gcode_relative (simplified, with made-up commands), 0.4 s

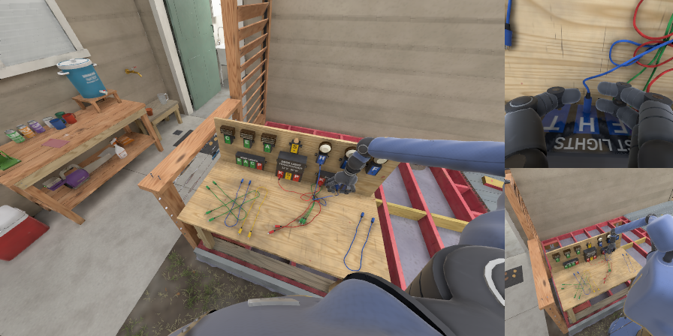R 624 -660 69, 5 -1 -100, 51 86 2, 24, tips 0 -24 159, 15 23 160, -15 23 160. Camera 134 -28 912, 68 -14 -72, -21 -98 -1

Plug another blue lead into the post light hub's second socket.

G91 G1 X-5.0 Y2.3 Z7.3
